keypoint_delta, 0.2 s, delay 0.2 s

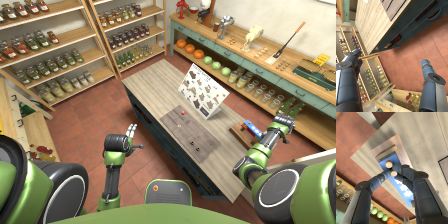R 658 813 321, -2 100 -1, -99 -2 -14, 3, tips 0 -10 145, 12 9 146, -12 11 146. L -203 717 280, 4 72 69, -4 69 -72, 126, tips 0 75 145, 12 -74 147, -12 -74 147. Base. Camera 987, 0 84 54, 100 0 0

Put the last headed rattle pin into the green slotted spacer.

R500500500510501501490501499t500494500i500505500m500505500 L500500500501500500500500500i500500500m500500500
